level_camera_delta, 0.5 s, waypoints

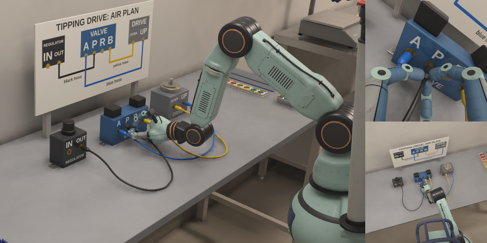R -87 870 1837, -85 26 46, 47 -3 88, 8, tips 0 -12 133, 11 7 133, -9 6 133. Base. Camera 1769, 4 41 91, 100 -9 0

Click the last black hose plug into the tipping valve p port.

R507490495498498498526t500484500i509504499m489506499 B499500500
